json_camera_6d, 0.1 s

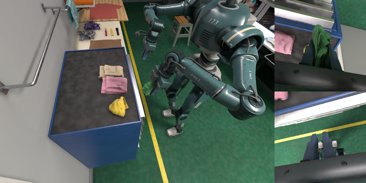R 42 -222 892, -29 63 72, -18 -78 60, 12. L 72 -4 696, -37 62 69, 19 78 -60, 23. Base. Camera 1639, 4 -62 -79
{"right": {"position": [0.042, -0.222, 0.892], "rotation": [-0.939, -0.044, -0.340, -0.181, -0.778, 0.602], "gripper": 0.012}, "left": {"position": [0.072, -0.004, 0.696], "rotation": [0.908, 0.089, 0.408, 0.192, 0.779, -0.596], "gripper": 0.023}, "base": [0.000, 0.000, 0.000]}

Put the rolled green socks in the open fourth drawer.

{"right": {"position": [0.042, -0.222, 0.892], "rotation": [-0.939, -0.044, -0.340, -0.181, -0.778, 0.602], "gripper": 0.012}, "left": {"position": [0.072, -0.004, 0.696], "rotation": [0.908, 0.089, 0.408, 0.192, 0.779, -0.597], "gripper": 0.022}, "base": [-0.008, 0.004, 0.000]}
